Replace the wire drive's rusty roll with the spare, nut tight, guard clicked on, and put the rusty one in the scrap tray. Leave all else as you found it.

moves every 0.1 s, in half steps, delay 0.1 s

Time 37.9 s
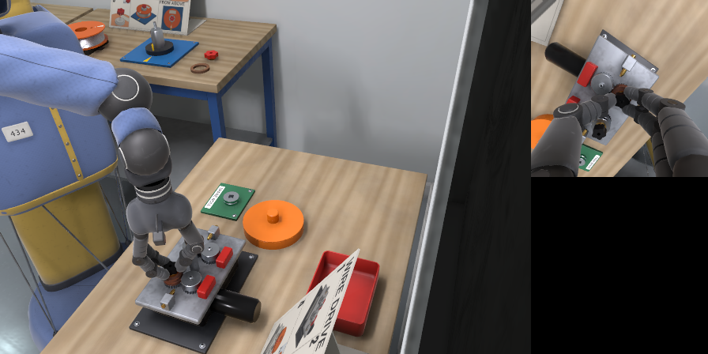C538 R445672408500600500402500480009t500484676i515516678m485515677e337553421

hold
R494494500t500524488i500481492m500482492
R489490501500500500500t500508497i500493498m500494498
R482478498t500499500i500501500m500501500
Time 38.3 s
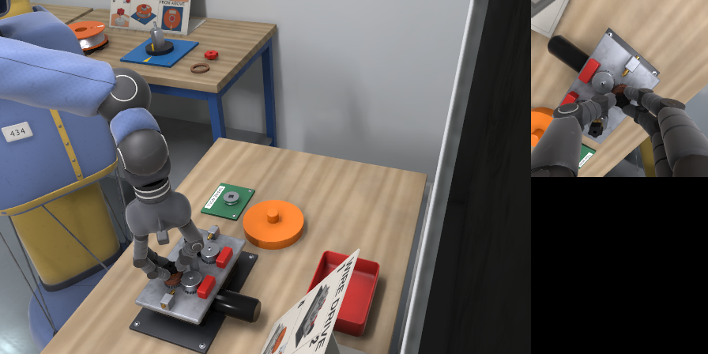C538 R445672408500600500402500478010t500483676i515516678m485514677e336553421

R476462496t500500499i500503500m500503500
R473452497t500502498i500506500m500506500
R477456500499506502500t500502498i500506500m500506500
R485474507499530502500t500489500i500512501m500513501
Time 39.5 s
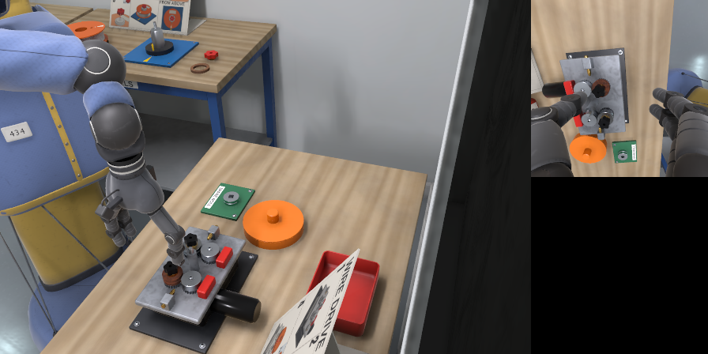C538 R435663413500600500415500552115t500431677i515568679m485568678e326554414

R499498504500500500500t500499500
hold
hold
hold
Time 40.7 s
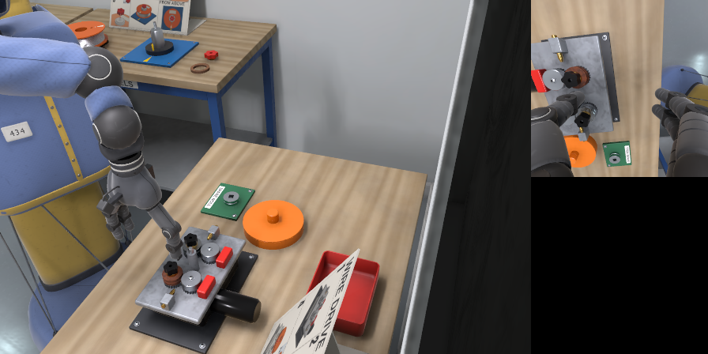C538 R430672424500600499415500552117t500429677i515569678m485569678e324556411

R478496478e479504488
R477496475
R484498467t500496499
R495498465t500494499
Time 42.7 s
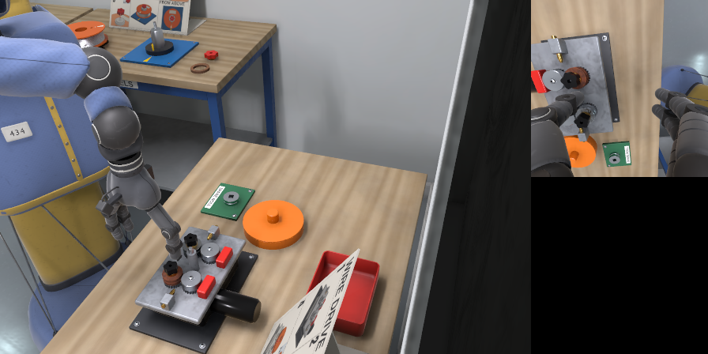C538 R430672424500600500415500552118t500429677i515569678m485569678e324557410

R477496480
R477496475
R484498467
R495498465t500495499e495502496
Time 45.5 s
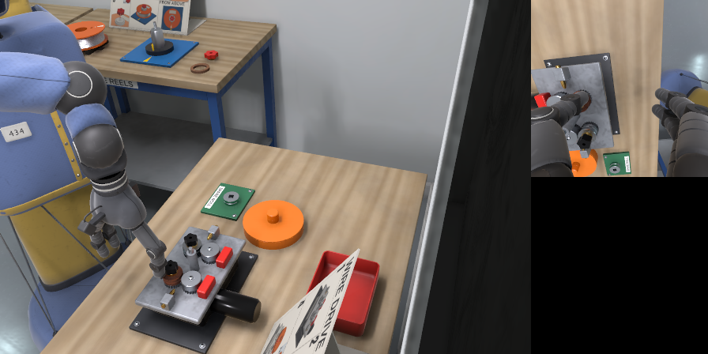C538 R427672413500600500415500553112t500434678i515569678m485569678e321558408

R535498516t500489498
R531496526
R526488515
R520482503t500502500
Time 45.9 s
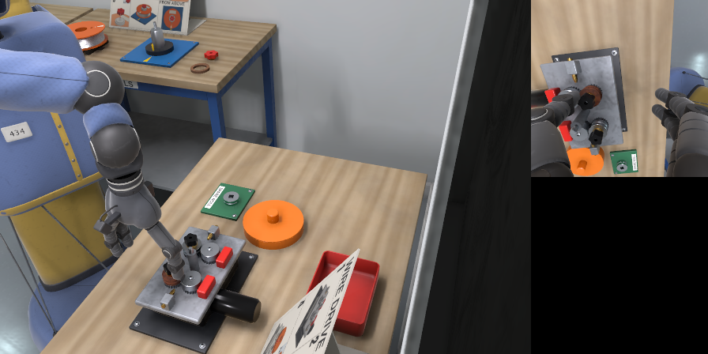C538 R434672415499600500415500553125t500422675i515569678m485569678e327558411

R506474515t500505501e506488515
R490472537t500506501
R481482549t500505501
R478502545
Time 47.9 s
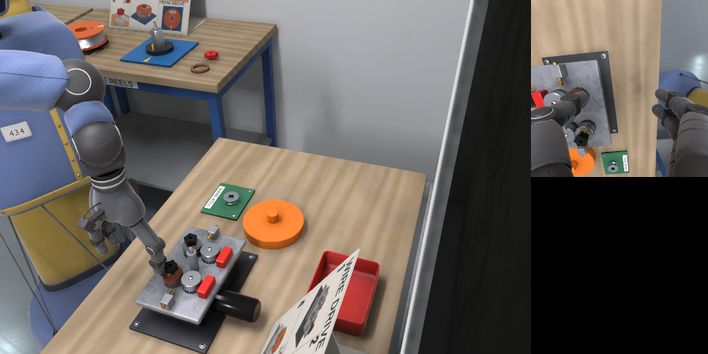C538 R425672414500600500415500552111t500436678i515569678m485569678e319557408

R535498503t500488498
R534498518t500491498
R529496525
R525488515t500500499
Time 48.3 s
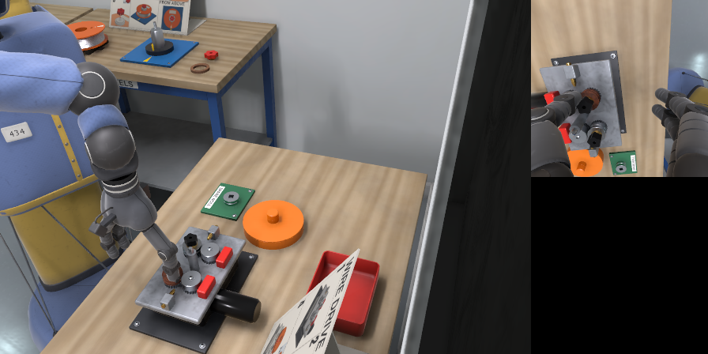C538 R432672414500600500415500553124t500422675i515569678m485569678e326558410

R520482503t500503501
R506474515t500505501
R490472535t500505501
R481484549t500504501e488488504
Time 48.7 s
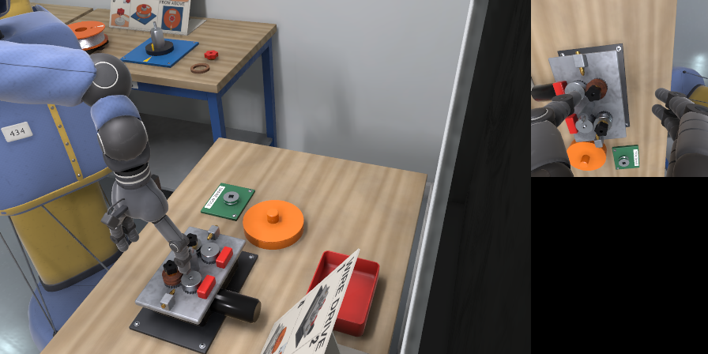C538 R435668417500600500415500552121t500426676i515569678m485569678e326556412

R479502548e490496499
R481520530
R486528510
R486520493
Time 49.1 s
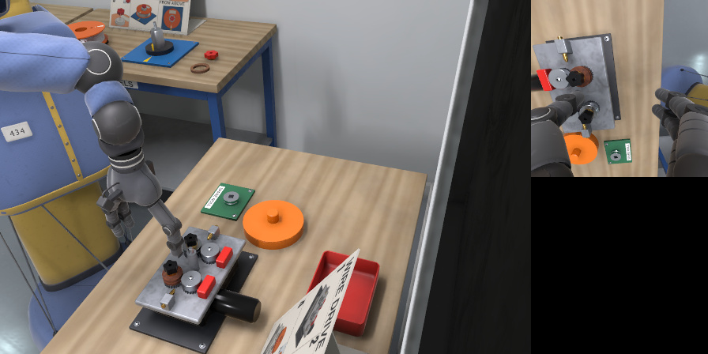C538 R431670424500600499415500552118t500429677i515569678m485569678e324556411

R481504483
R477496480
R477496475
R485498465
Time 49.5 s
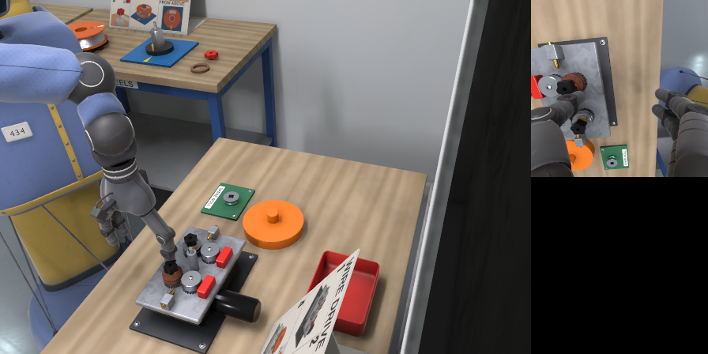C538 R427672421500600500414500551114t500433677i515569678m485569678e320557408

R495498465t500494499
R510498470t500492499
R522498478t500490498
R531498490t500489498
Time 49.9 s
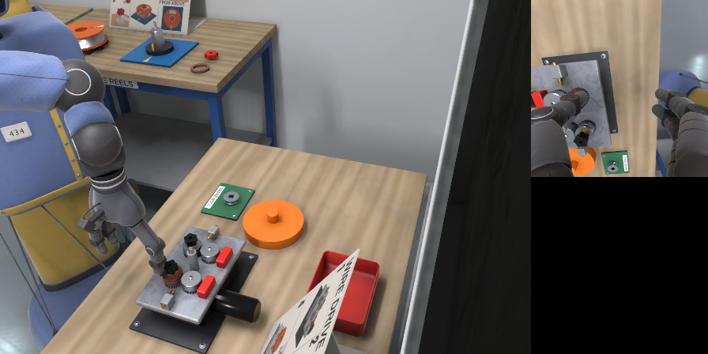C538 R425672414500600500415500552111t500436678i515569678m485569678e319558407

R535496502t500488498
R535496516t500490498e533500515
R529496525
R525490515
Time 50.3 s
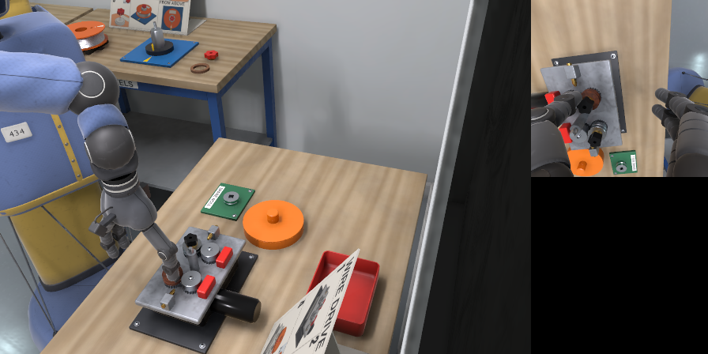C538 R432672414499600500415500553124t500423675i515569678m485569678e326558410

R520482503t500502501
R506474513t500505501
R490472535t500506502
R481482549t500505501
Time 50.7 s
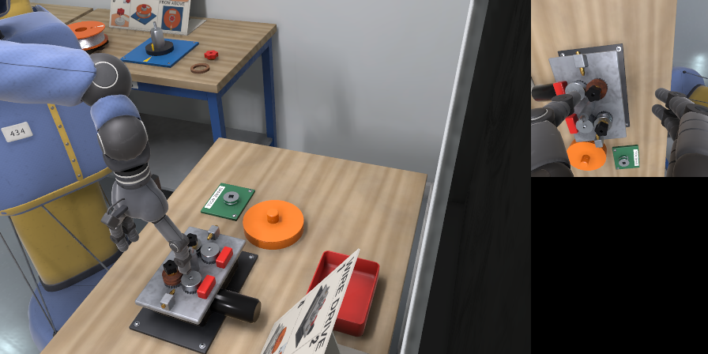C538 R435668416500600500415500552121t500425676i515569678m485569678e326556413

R479500550
R481520531
R486530510
R486520491e494510487
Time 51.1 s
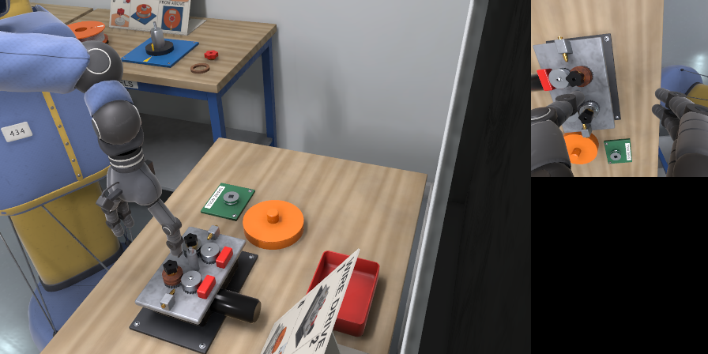C538 R431670424500600499415500552118t500429677i515569678m485569678e324557411

R481504483
R477496480
R477496473t500499500
R485498465
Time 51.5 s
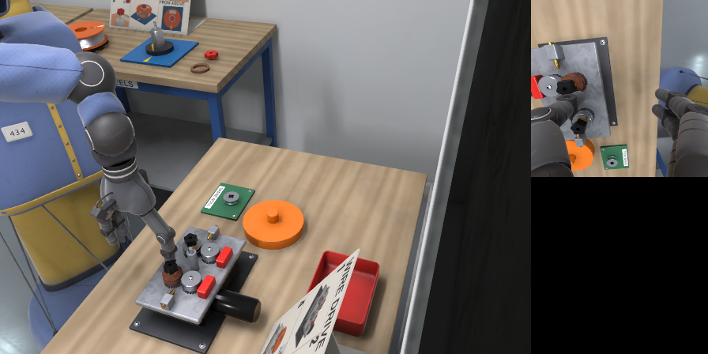C538 R427672421500600500414500551113t500433677i515569678m485569678e320557409

R495498465t500494499
R510498470t500491499
R522498478t500490499
R530498491t500489498
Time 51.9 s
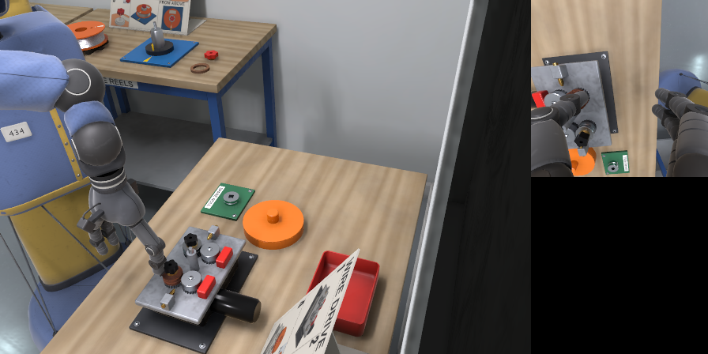C538 R425672413500600500415500552111t500435677i515569678m485569678e319558408

R535496503t500489498
R535496516t500491498
R530496523
R525490513t500499500e525498515
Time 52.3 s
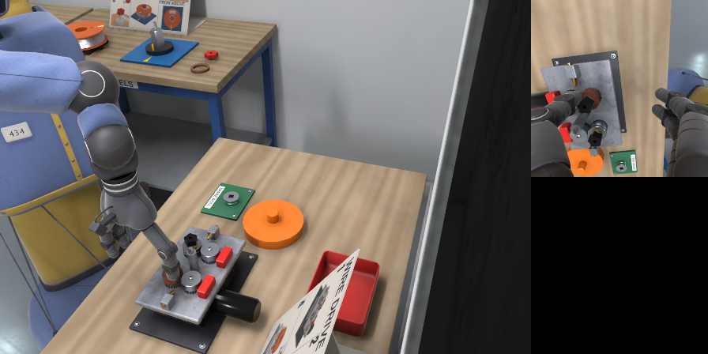C538 R432672414499600500415500553124t500423675i515569678m485569678e326559410

R521482501t500502501
R512468496t500505501
R501462496t500506501
R499464497
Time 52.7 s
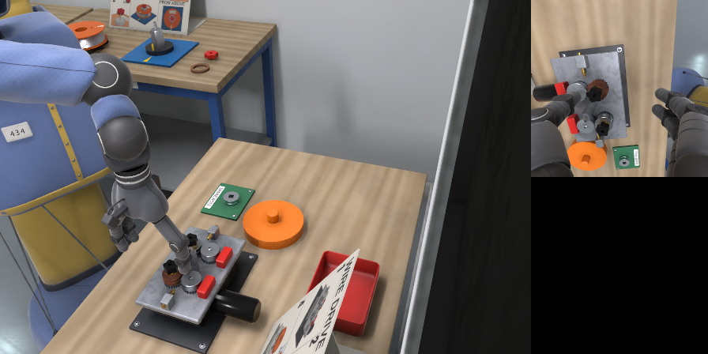C538 R436667414500600500415500552121t500426676i515569678m485569678e327556413

R498476499
R499488502
hold
hold
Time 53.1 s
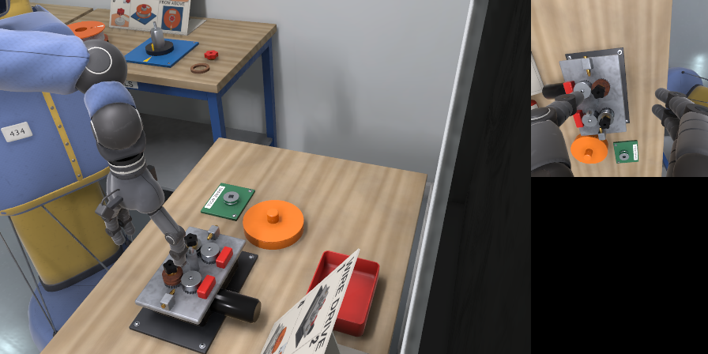C538 R435663413500600500415500552118t500429677i515569678m485569678e326554414

hold
hold
R510498497500520500500t500507500i500492500m500492500
R518498491500540500500t500511500i500489500m500488500
R523498489500546500500t500510500i500489500m500488500
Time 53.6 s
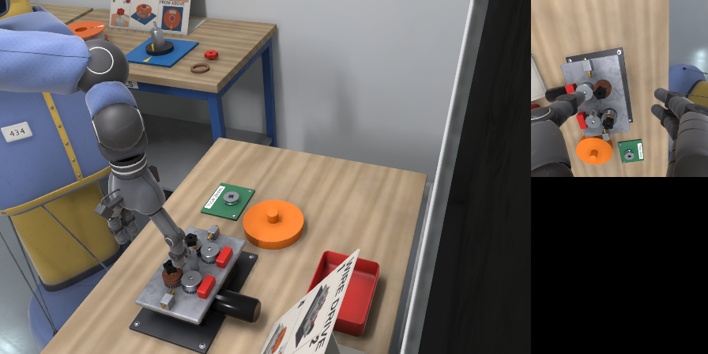C538 R437663412500600500423500564106t500435677i515563678m485562678e328556413

R522498491500546500500t500507500i500489500m500488500
R520498490500548500500t500505500i500488500m500488500e525508507
R520498490498546499500t500505500i500488500m500488500e525494519
R522494491498546499500t500507500i500488500m500488500e525500513
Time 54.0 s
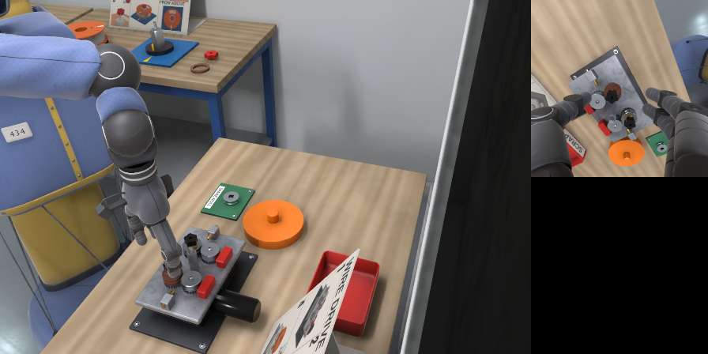C538 R442663409500600500450499587083t500443677i515549678m485548678e332557414

R520500490498544499500t500508500i500488500m500488500e523516500
R513516494500526500500t500511500i500488500m500488500
R503530499500508500500t500512500i500488500m500488500
R499532502t500512500i500494500m500495500
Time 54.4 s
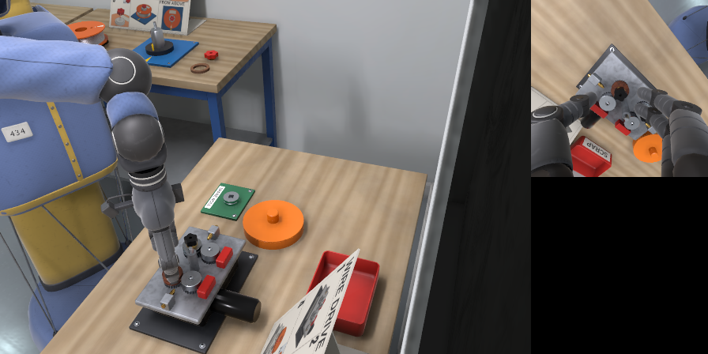C538 R445667407500600501470499595057t500455677i515535678m485533678e335561413

R499530504t500512500i500494500m500495500
R501516504t500512500i500496500m500496500
R501504504t500503499i500495499m500495499
Rt500512496i500487497m500487497
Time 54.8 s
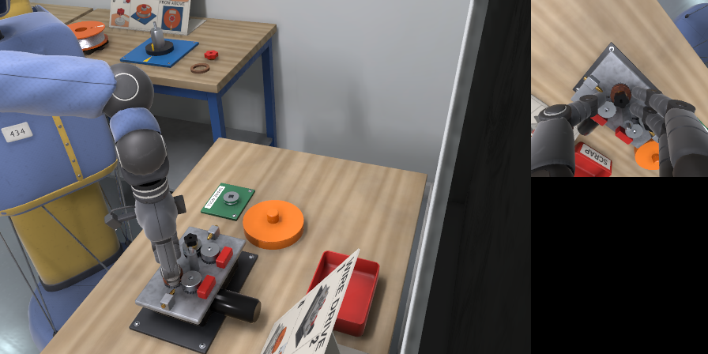C538 R445671407500600500470500595038t500468676i515528678m485528678e336563411

Rt500504499i500497499m500498499
Rt500514497i500491498m500492498
Rt500498503i500506502m500506502
hold
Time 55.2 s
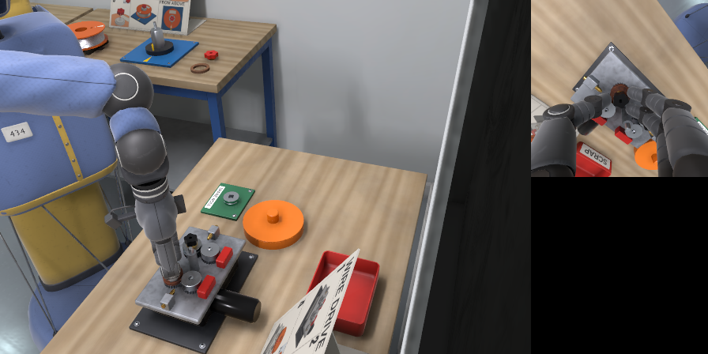C538 R445671407500600500470500595021t500478674i515521677m485521676e336563411

Rt500493502
Rt500504500i500496500m500496500
R501496503m500495500
Ri500494500m500495500
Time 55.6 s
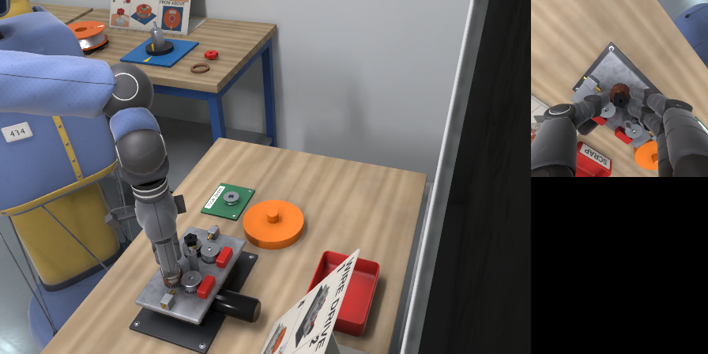C538 R445671407500600500470500595025t500476676i515523678m485523678e336563411

R501498503t500505500i500495500m500495500
Rt500504500i500495500m500495500
Rt500504500i500495500m500495500
R501498503500496500500t500505500i500495500m500495500
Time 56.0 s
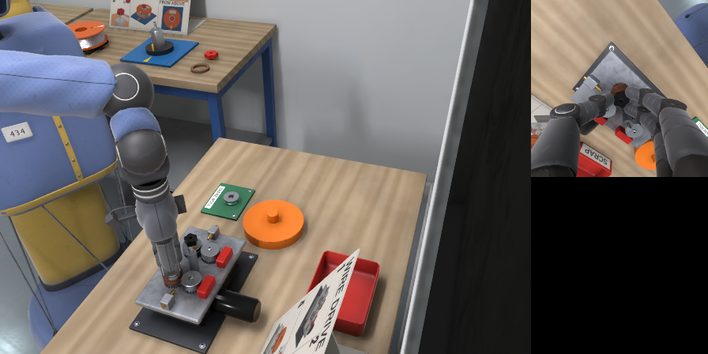C538 R445671407500600500470500595015t500481677i515518678m485517678e336563411

R501498503500476500500t500499500i500499500m500495500
R501498503500450500500t500501499i500498499m500499499
R501498504500428500500t500506497i500494497m500496498e507476523
R501498504500412500500t500511496i500489496m500494497
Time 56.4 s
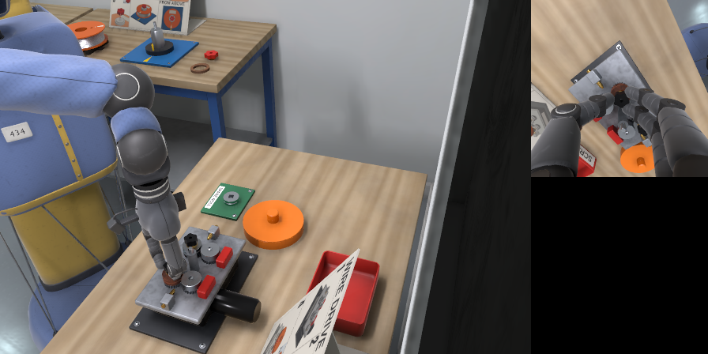C538 R445671407499600501440499580013t500481676i515518678m485515678e336560415

R501496504500404500500t500514495i500487496m500491497
R501496503501404498500i500488496
R501496503501404498500
R499496504501408498500
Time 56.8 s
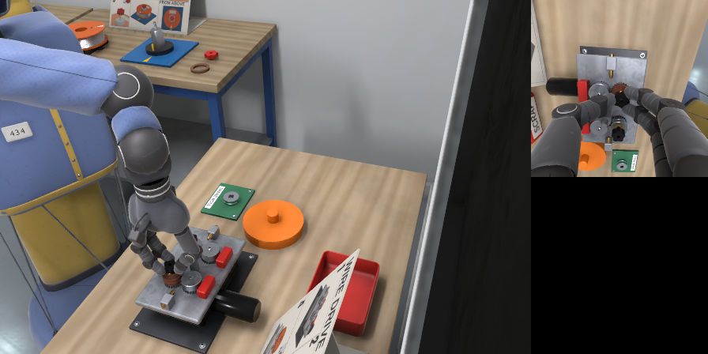C538 R445671408499600500402499519011t500483676i515517678m485515678e337554421

R499496504500422500500e503492510
R501496503500438500500
R501498503500466500500
hold
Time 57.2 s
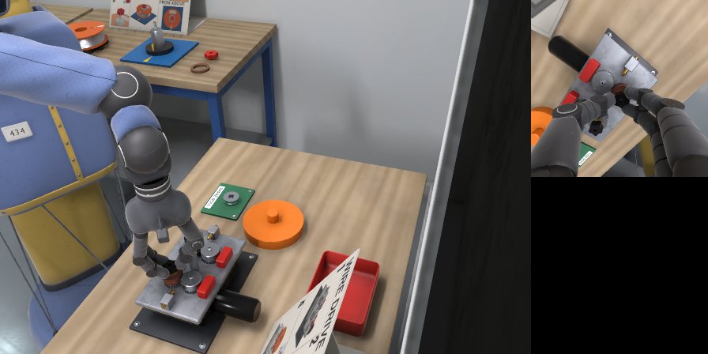C538 R445671408499600500403499474010t500483676i515517678m485514678e338551424

R499498502501500498500
hold
R499498502500500500500
hold
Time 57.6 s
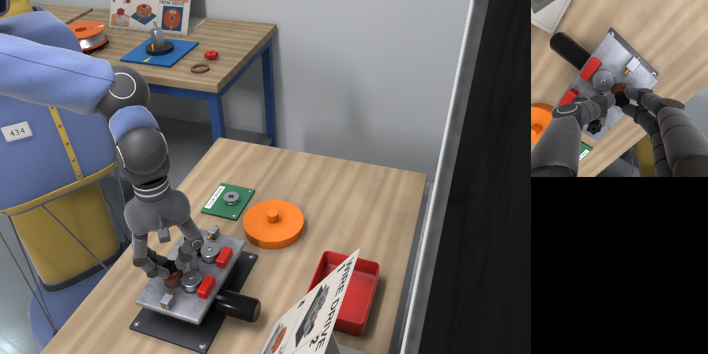C538 R445671408500600501404500473010t500483676i515517678m485514678e337551423

R501496503
R501492503
R501488503
hold
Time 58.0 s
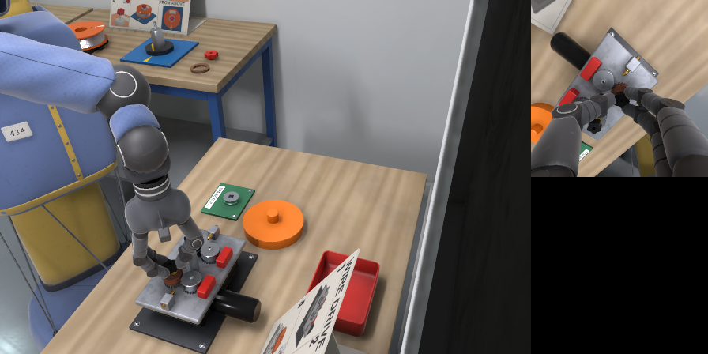C538 R445670408500600500404500474010t500483676i515517678m485514678e337551424

hold
hold
R499480502
R496462505500496500500
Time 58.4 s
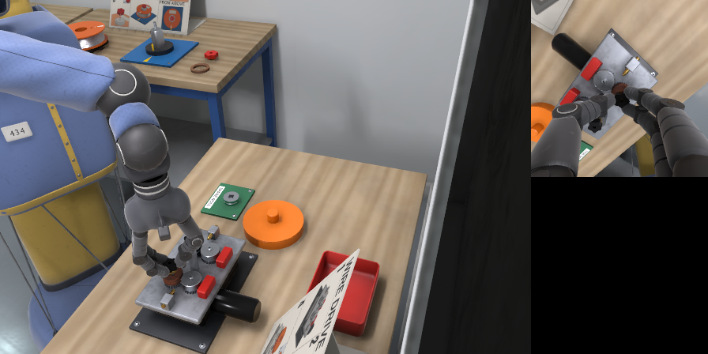C538 R445669408500600500404500474010t500483676i515517678m485514678e337550424

R480462521498480499500
R460478535498464499500
R446514547500450500500
R442548552502444501500
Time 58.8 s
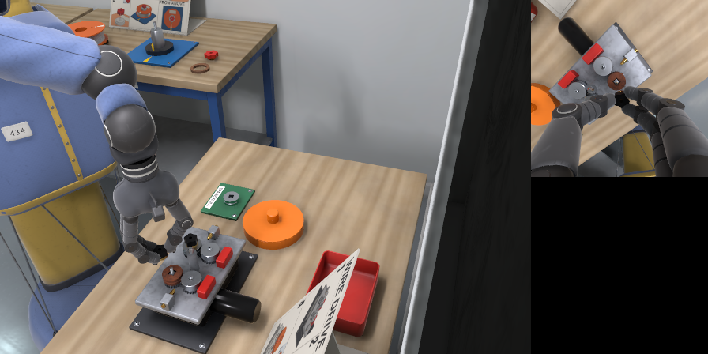C538 R438665414500600499413500451010t500483676i515517678m485514678e329544426

R442568552502442501500e471520461
R443570550500444500500e475528455
R446574545500450500500
R454574541502456501500
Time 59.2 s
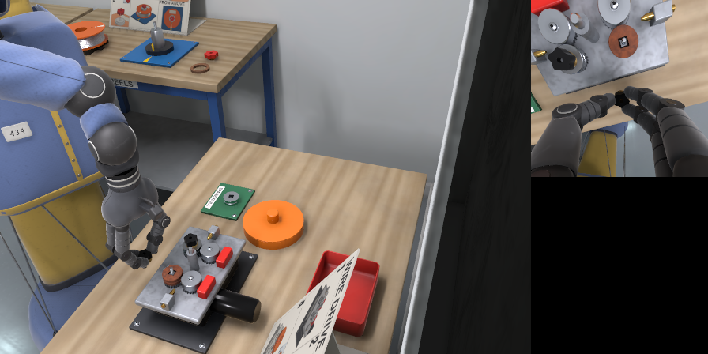C538 R425682424500600499441499420010t500483676i515517678m485514678e324547420

R472568526502474501500
R490560511500490500500
R499542504
R501524504e510528478
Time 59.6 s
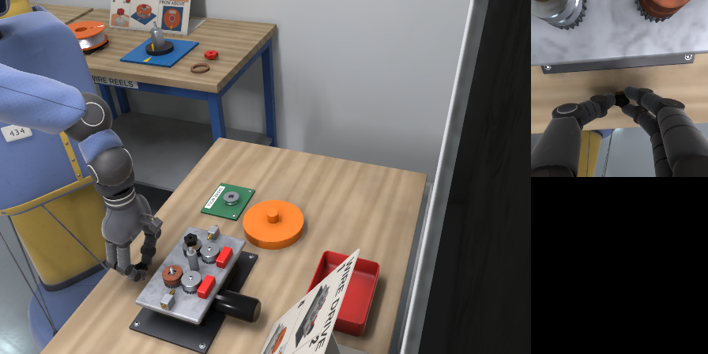C538 R422695428500600499451499413010t500483676i515517678m485514678e326552416

R501508504e504522482
hold
hold
hold
Rt500506498i500494498m500496499
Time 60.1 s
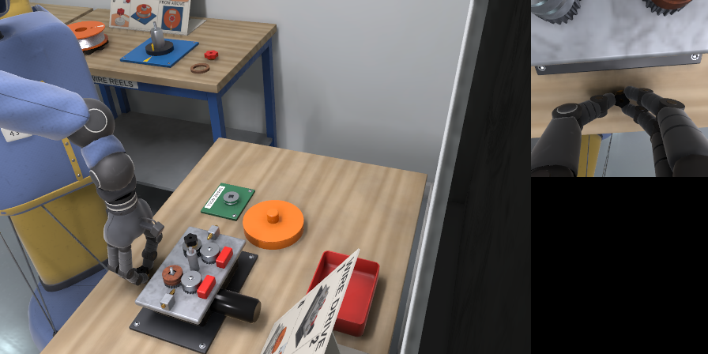C538 R422696428500600499451499413011t500483676i515517678m485515678e326554414

Rt500499500i500499500m500499500
Rt500498500i500501500m500501500
Rt500498500i500503500m500503500
Rt500497500i500504500m500504500
Rt500492500i500509500m500510500
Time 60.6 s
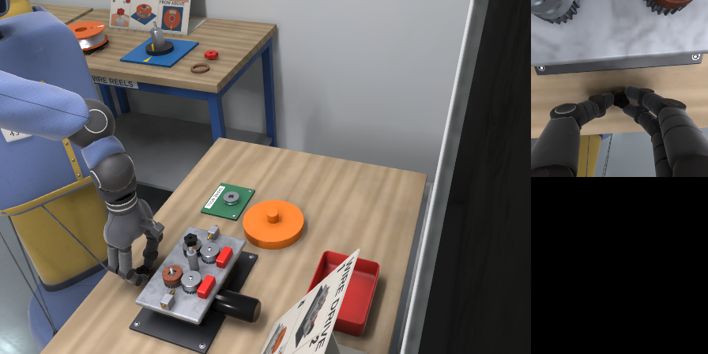C538 R422696428500600499451500413016t500480676i515519678m485517678e326554414

Rt500483500i500517500m500516500
Rt500482500i500518499
Rt500485500i500515499
Rt500491500i500505500
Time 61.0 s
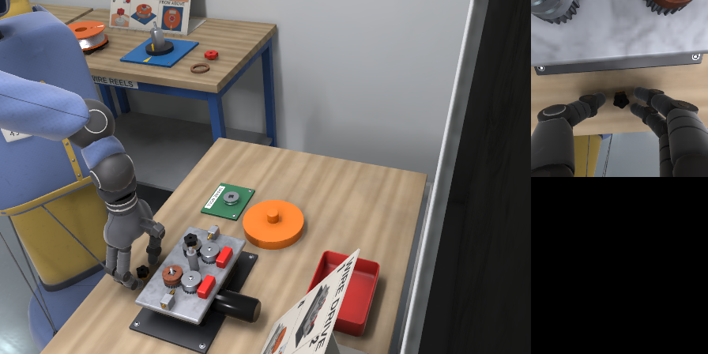C538 R422696428500600499451500413051t500461676i515537677m485532678e326554414

Rt500499500i500498500
Rt500503500
R499488502t500504500i500496500
R499470502t500504500i500497500
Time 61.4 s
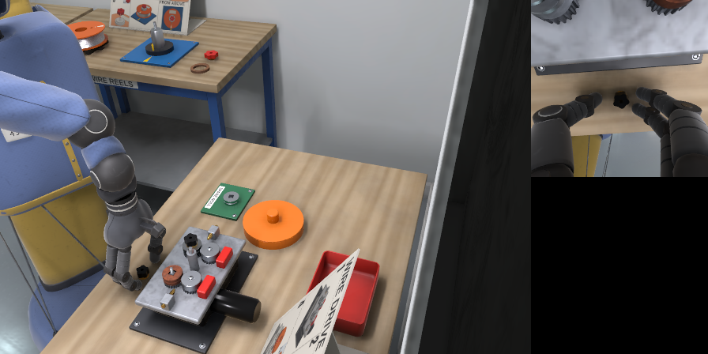C538 R422696428500600499451500413051t500461676i515535678m485533678e326554414

R505450498498498495500t500504500
R513436492490494486500t500504500i500498500m500496500
R523428483482488473500m500500501
R534426474475480462500t500504500i500497500m500497500
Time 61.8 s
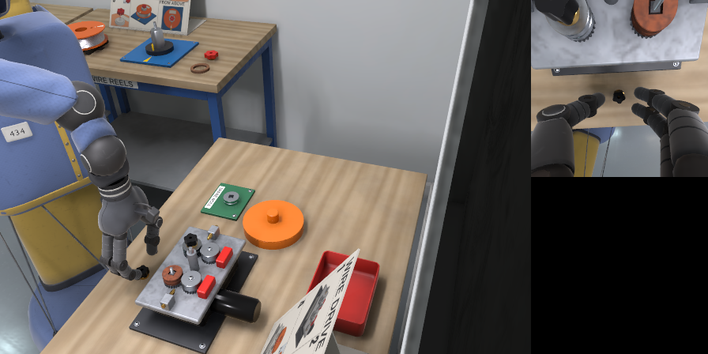C538 R425683425511599492455498411044t500465676i515533678m485531678e317547416

R538430469471478456500t500500501i500500501m500502500e427474498
R541436466470478452500e427484492
R542440464469476449500t500499500e425504472
R541442466469476449500e423544435
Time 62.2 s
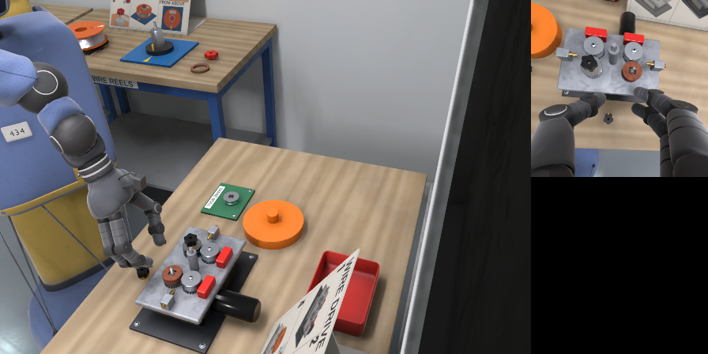C538 R434669417545586476469490405045t500466677i515533678m485533678e302543415

R541454466468476451500e432568422
R540476465471478454500e445574426
R532498475477484462500e464568439
R517520489487492476500e484556454
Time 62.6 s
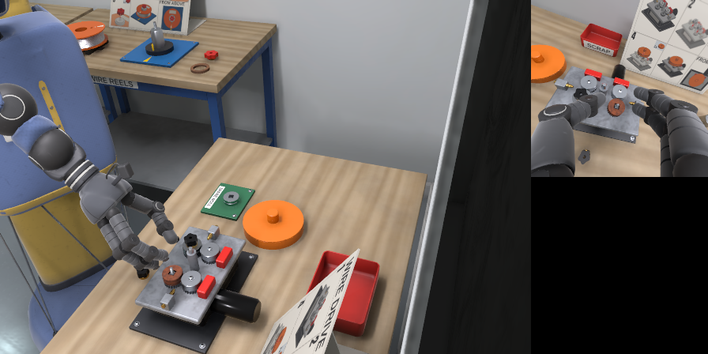C538 R443662409573562470479479405045t500466677i515533678m485533678e291556402

R504524499493496489500
R501512503
hold
hold
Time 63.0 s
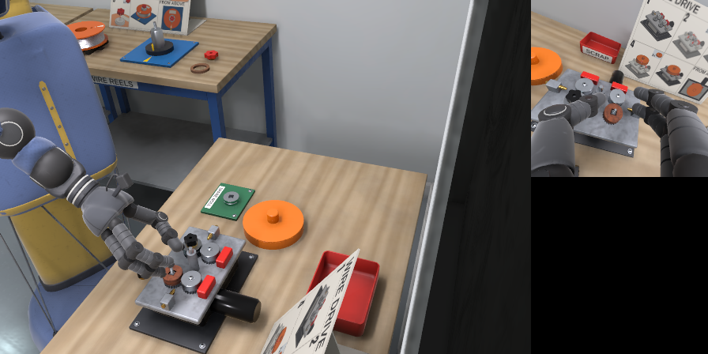C538 R444665408576557469479477405045t500466677i515533678m485533678e291560399

hold
hold
R501510503
R501524503
R499538502
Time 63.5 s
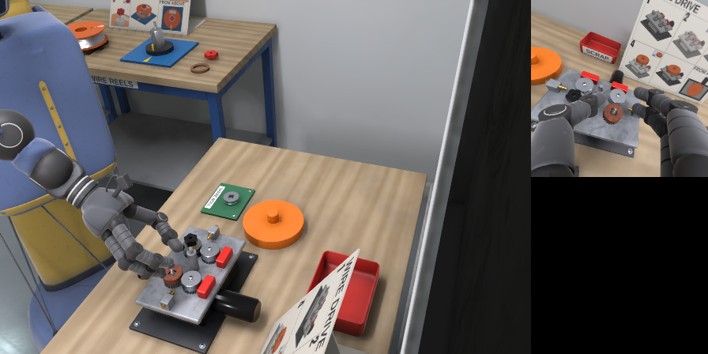C538 R444667408576557470479477405045t500466677i515533678m485533678e292562398

R499544504503500499500
R499536504e510528482
R499524504
R500510506
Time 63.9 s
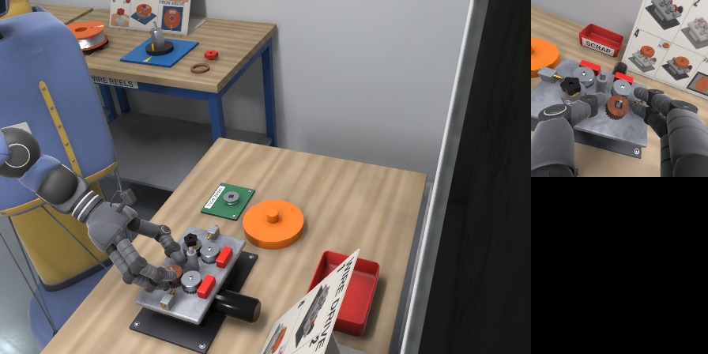C538 R444676408576557470479478405045t500466677i515533678m485533678e294566395

hold
hold
hold
Rt500508500i500491500m500491500
Rt500504499i500496499m500497499
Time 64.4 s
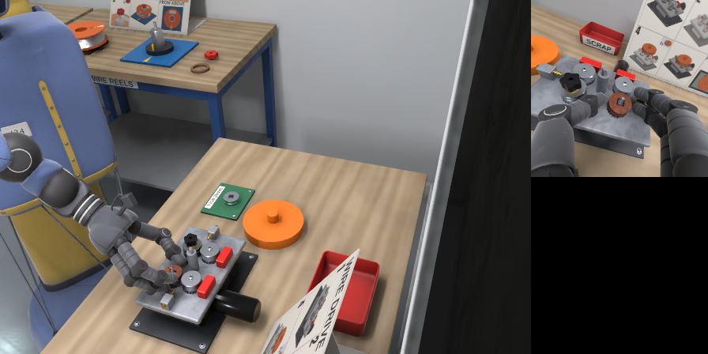C538 R444677409576557470479478405041t500468677i515531679m485531678e294567394

Rt500517495i500486496m500487497
Rt500501500i500494500m500500499
Rt500498501i500497501m500501500
Rt500506499i500499500m500494499
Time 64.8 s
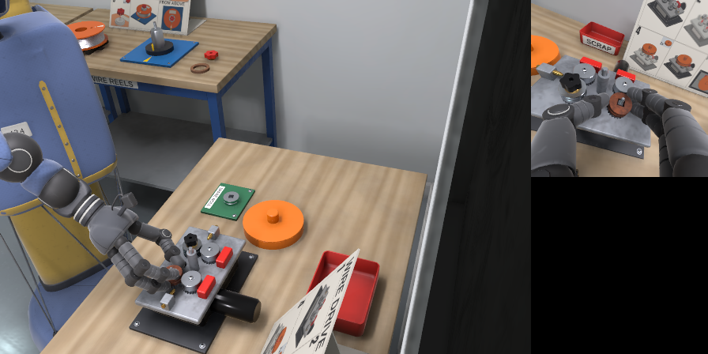C538 R444677409576557470479478405032t500471676i515522678m485530678e294567394

Rt500523491i500486494m500481494
Rt500537482i500475489m500470489
R499488502t500538480i500476489m500467487
R500468500t500538480i500484493m500464486
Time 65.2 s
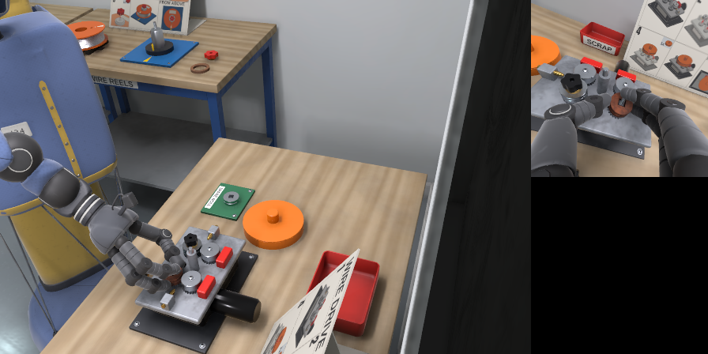C538 R444676409576557471479478405018t500477675i515505671m485530678e294566395

R499440497i500492497m500461485
R501414496t500534483i500497500m500461485e470458526
R515400499499500502500t500528486i500501501m500463486
R535398502499500504500t500521490i500504502m500463486
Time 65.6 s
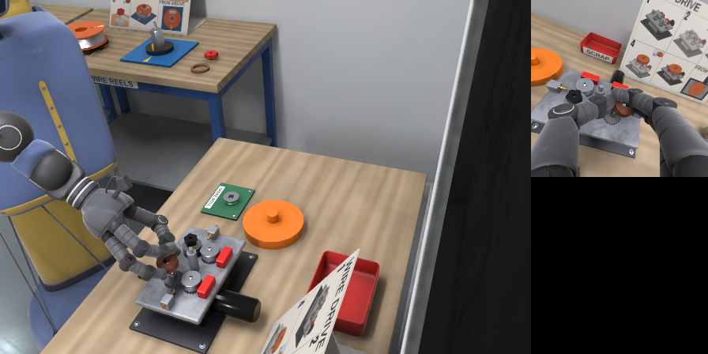C538 R445660408576558471480478405011t500483673i515497668m485536680e289558400

R561422500501500504500t500515494i500507504m500467489
R587462500502500507500t500512495i500509504m500470490e573482527
R602498499503502510500t500510496i500507503m500471490e600498524
R606522500503502510500t500510496i500505502m500473491e609516516
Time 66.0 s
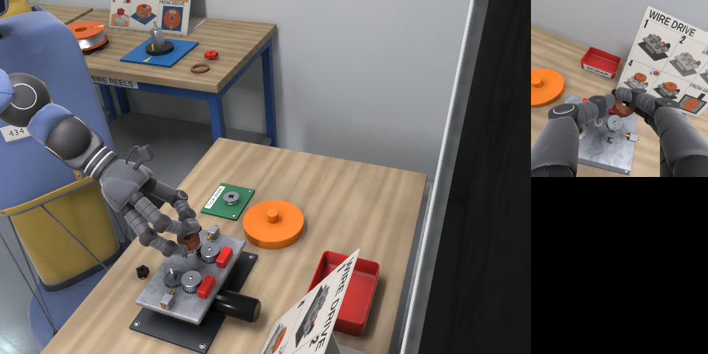C538 R462651408573562472481479404017t500480674i515505672m485534680e304553406

R602532499502500507500t500512496m500469490e606528511
R599532500502500505500t500519492i500497499m500467489e604532512
R599532500502500505500t500522490i500495498m500467488e604536517
R601534501502500507500t500523490i500495498m500467488
